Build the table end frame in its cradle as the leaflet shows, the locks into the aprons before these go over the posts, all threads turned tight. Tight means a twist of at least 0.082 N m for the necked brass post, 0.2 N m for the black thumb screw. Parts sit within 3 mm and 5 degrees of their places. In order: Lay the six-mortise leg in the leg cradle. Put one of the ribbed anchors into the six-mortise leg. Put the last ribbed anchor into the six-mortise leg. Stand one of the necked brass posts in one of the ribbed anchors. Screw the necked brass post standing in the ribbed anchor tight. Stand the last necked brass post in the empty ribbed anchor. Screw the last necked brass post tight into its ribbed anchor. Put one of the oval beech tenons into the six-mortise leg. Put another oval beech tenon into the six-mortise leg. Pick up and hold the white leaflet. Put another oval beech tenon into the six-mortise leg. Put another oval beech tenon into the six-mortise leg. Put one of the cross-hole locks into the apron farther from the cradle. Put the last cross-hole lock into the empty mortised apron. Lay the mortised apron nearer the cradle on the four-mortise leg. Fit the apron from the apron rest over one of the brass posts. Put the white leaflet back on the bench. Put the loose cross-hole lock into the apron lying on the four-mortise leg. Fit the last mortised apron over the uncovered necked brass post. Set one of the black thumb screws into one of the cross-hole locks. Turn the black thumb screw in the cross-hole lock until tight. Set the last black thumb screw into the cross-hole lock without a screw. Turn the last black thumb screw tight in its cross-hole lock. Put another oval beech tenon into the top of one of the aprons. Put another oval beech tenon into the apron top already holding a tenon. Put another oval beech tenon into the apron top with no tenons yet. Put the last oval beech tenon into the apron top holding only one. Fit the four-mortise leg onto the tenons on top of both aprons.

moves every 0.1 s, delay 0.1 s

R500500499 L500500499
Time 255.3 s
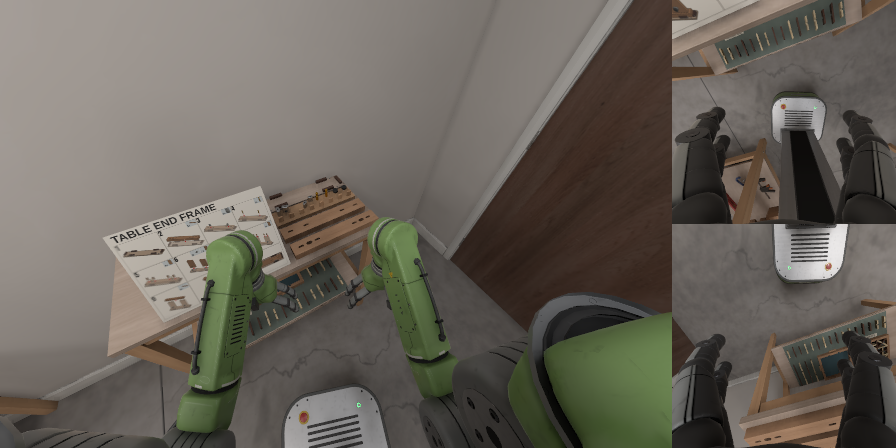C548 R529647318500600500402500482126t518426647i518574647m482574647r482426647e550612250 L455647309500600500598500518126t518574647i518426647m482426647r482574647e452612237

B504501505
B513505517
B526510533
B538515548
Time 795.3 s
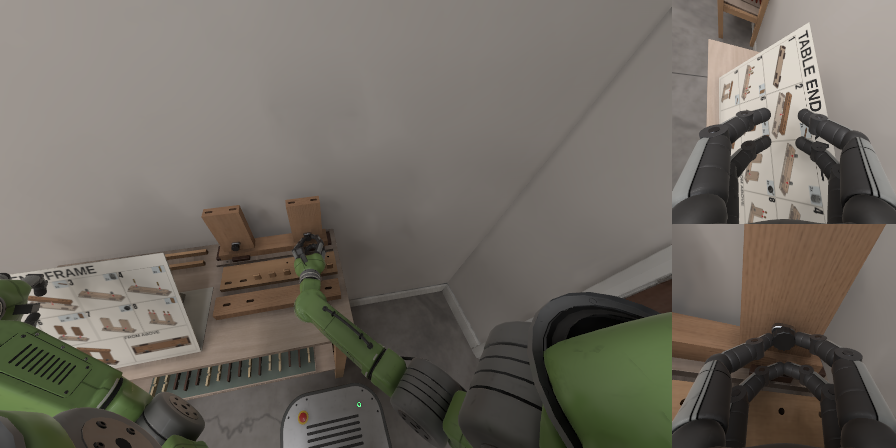C548 R478655368487523596597482517018t518483646i518518647m482505642r482494642e542622259 L352603291439571535497454589029t518523647i518477647m482477647r482522646e434617245

R495498499491500560500i500476490m500489495r500511495
R495496499491500560500t501516493i500477490r500510495
R496495499490500560500t500516494m500490496
R498494499490501560500t500515494i499478491r500509496
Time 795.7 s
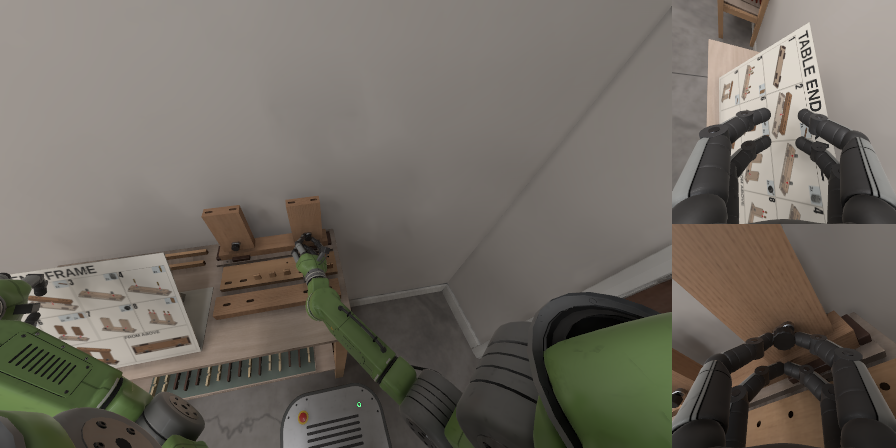C548 R474654368469518593576563513019t519483646i518518647m482505643r482494643e547628255 L352603292439571535497454589029t518523647i518477647m482477647r482522646e434617245

R499494499491501558500m500491496
R500494500492500553500t500515494i499479492r500508496
R501496500495500533500t500514494i499480492m500492496r500508496
R502498500498500513500t500513495i499481493m500493497r500507497
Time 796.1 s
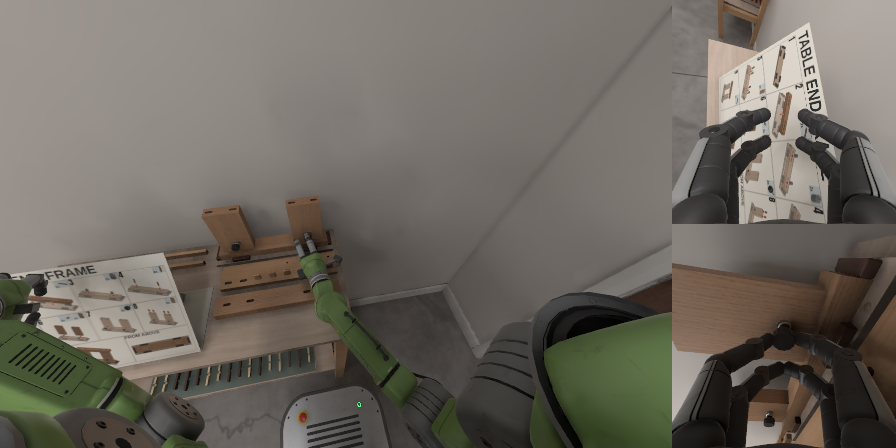C548 R473651367460503592510600501019t518483647i518518647m482505643r482494643e549639253 L352603292439571535497454589029t518523647i518477647m482477647r482522646e434617245

Rt501513495i499481493
Ri499481493
Ri499482493m500494497r500506497
R502500499t500510497i499486495m500495498r500505498
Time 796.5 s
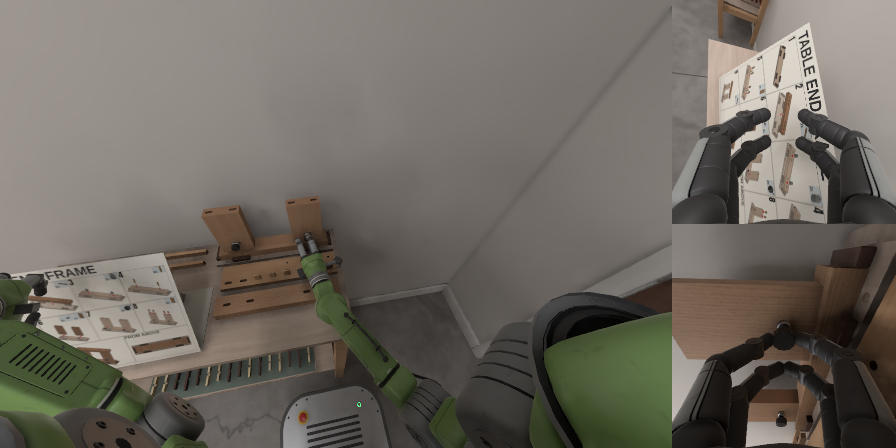C548 R473651367460501592505600501019t518483647i518518647m482506643r482494643e550641253 L352603292438571535497454589029t518523647i518477647m482477647r482522646e434617245

R502501499500500499500t500503499i500495499m500498499r500502499
R502501499500500497500t500499500i500501500m500501500r500499500
R502501499501500494500m500501500r500499500
R502501499501500490500t500499500i500502500m500502500r500498500
R502502499501500478500t500499500i500503500m500502500r500498500
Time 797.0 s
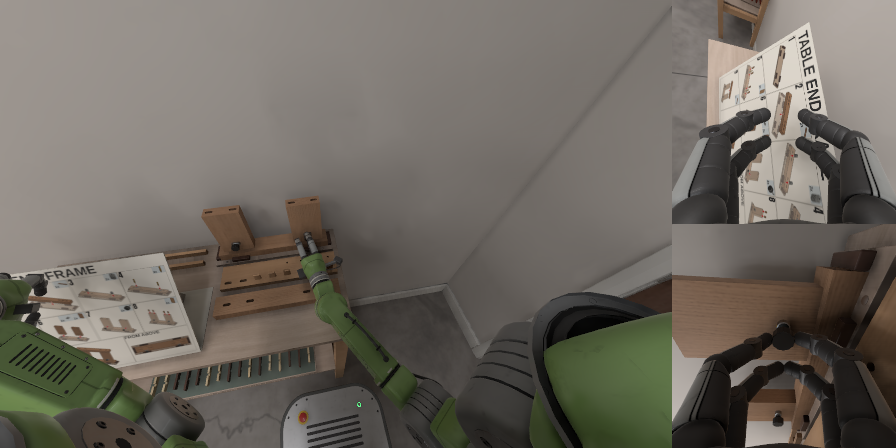C548 R473652367460503592509600501023t518480647i518519647m482507643r482492644e549640253 L351603292438571535497454589029t518523647i518477647m482477647r482522646e434617245

R502503499501499465500t500495500i500505500m500508501r500492501
R503503499502498455500t500495499i500503500m500512502r500489502
R504503499504497448500m500512502r500489502
R504502499507496443500t500500499m500508502r500492502
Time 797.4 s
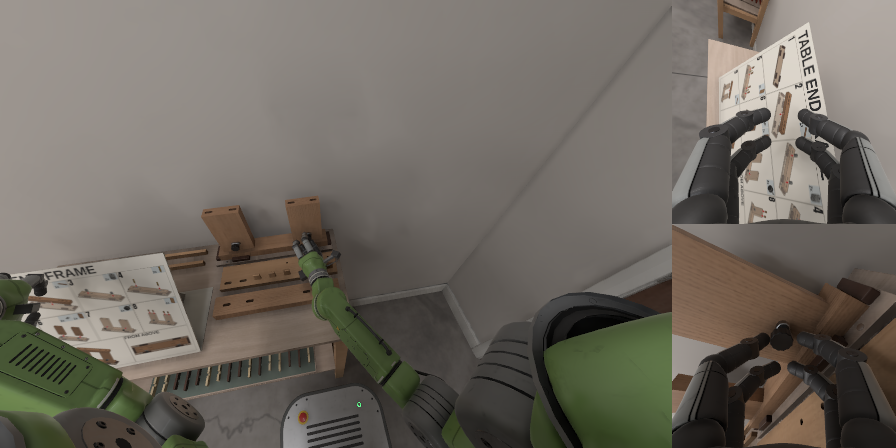C548 R474654367464518591551586504031t518476647i518523647m482513644r482486644e549631254 L351603292438571535497454589029t518523647i518477647m482477647r482522646e434617245

R506502500508495441500t500502500m500505501
R507501500509495441500m500503501
R508500501509495442500
R507498501510495442500r500499500e488494509
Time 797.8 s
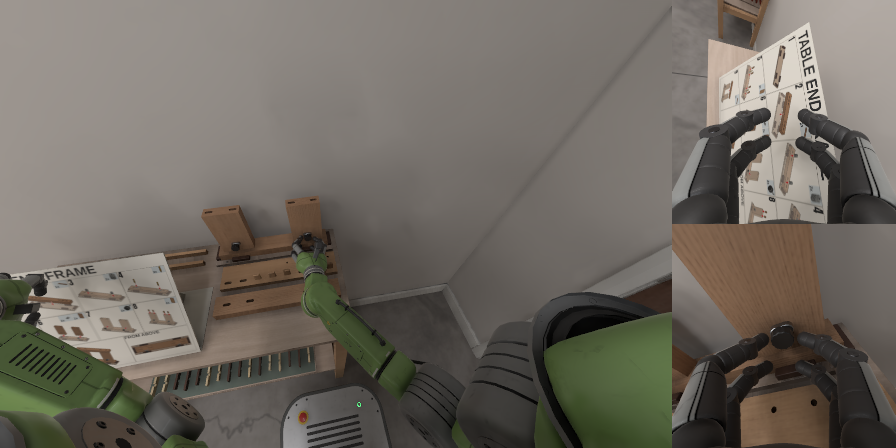C548 R477655367479531593597520515031t518476646i518523647m482522646r482478646e545620257 L351603292438571535497454589029t518523647i518477647m482477647r482522646e434617245

R507497501510495442500e488500508
R507496500511496442500
R506494500512496443500
R505494500513496443500
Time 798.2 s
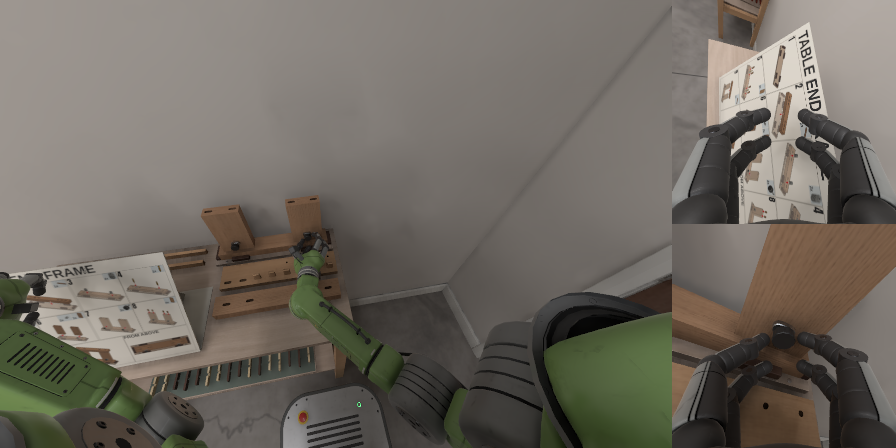C548 R480654368497526596578441519030t518477647i518523647m482522646r482478646e540618261 L352603291438571535497454589029t518523647i518477647m482477647r482522646e434617245

R504494500515497443500
R503495500514499451500
R501496500509500472500
hold
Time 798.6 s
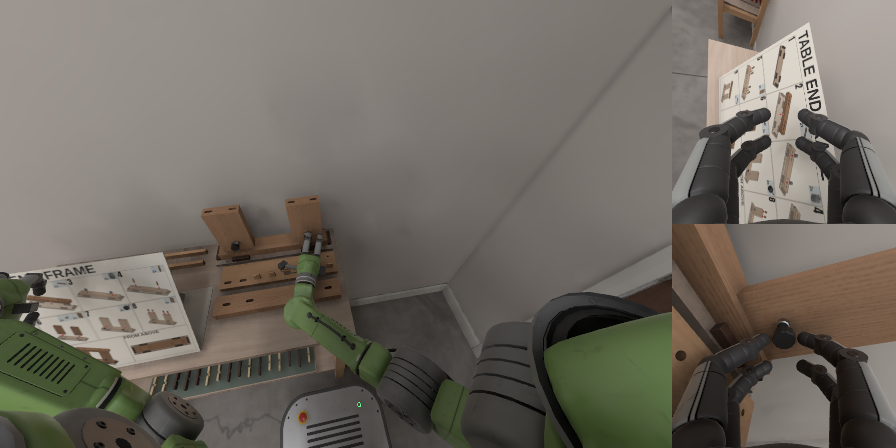C548 R482651369506504600512401504030t518477647i518523647m482523646r482477646e535619263 L352603292438571535497454589029t518523647i518477647m482477647r482522646e434617245

hold
hold
hold
Rt500502500i500497499m500499500r500501500
R501500499t500505500i500494499m500495500r500504500
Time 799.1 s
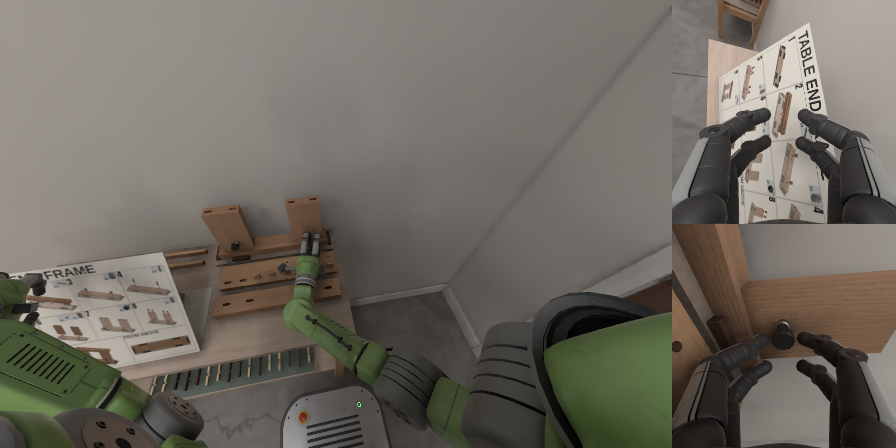C548 R481651369506501600504400501030t518477647i518523647m482522646r482477646e535619264 L352603291438571535497454589029t518523647i518477647m482477647r482522646e434617245

hold
Rt500505500i500495500m500495500r500504500
Rt500501500i500501500m500495500r500504500
Rm500495500r500504500
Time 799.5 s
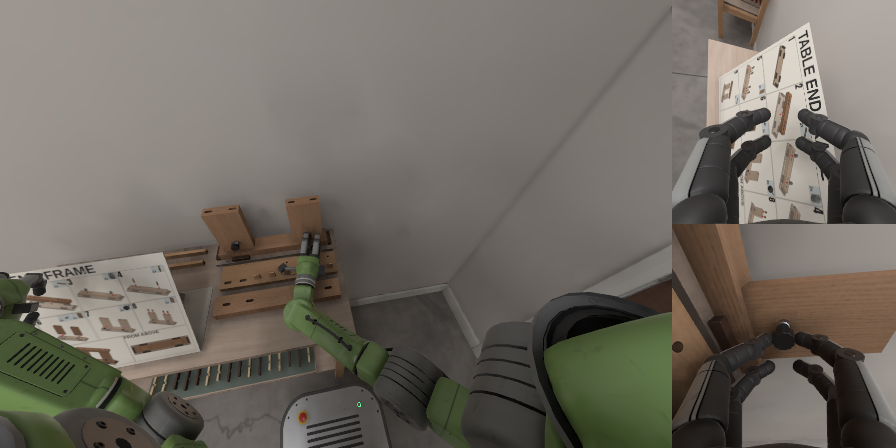C548 R481651369506501600505400501022t518481647i518519647m482518646r482481646e535619264 L352603292438571535497454589029t518523647i518477647m482477647r482522646e434617245

R501499499m500495500r500504500
Rm500495500r500504500
Rm500495500r500504500
Rm500495500r500504500
